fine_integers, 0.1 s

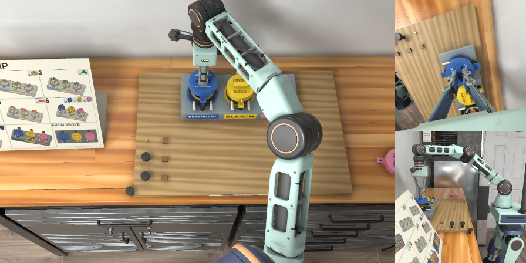R 612 152 161, -1 1 -100, 100 -1 -1, 13. Base. Camera -56 188 1239, 42 -1 -91, -1 -100 1
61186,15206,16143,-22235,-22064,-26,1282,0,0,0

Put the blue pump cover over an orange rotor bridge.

61082,15210,15443,-22218,-22048,-50,698,2,-2,0
